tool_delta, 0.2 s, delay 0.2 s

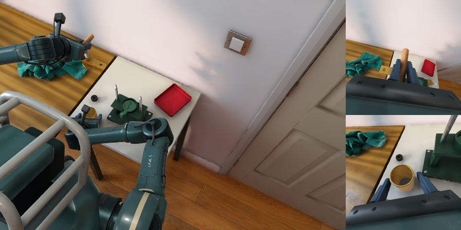R -247 1078 589, 3 64 77, 100 -2 -2, 71. L -233 776 700, 34 63 70, 90 -1 -43, 17. Base. Camera 1138, 7 87 49, 100 -9 0

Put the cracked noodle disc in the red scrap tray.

R506517448495497505500 L501500499500500500485 B500500500
